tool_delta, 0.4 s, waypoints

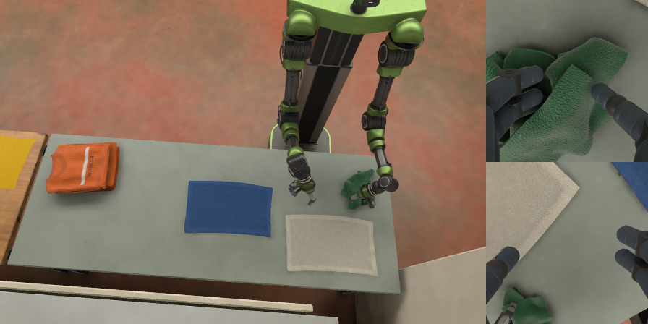R 308 1567 514, -2 99 -14, -71 9 70, 89, tips 0 -54 145, 12 52 147, -12 52 146. L 654 1747 554, 0 100 0, -99 0 -14, 44, tips 0 31 145, 12 -30 147, -12 -30 147. Base. Camera 2599, 1 91 40, 100 -2 0

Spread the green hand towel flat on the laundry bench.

R500500500500500500501t500500500i500500500m500500500 L499502501500500500477t500482496i500516497m500514497 B500500500
